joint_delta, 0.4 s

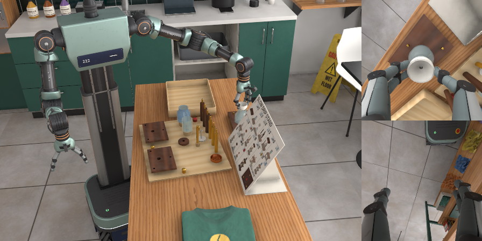R joints 10 8 104 9 -114 -88, 457 -274 116, 0 0 -100, 0 100 0, 126, tips 0 -75 146, 12 74 147, -12 74 147. L joints 0 66 66 68 -81 88, 379 674 132, 0 0 -100, 34 -94 0, 44, tips 0 30 145, 12 -31 146, -12 -31 146. Torso joints 809. Base. Camera 1926 -301 1230, -78 31 -55, 39 92 -4

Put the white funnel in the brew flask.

L507493493491499495485t500484496i500513497m500512497 B500500500
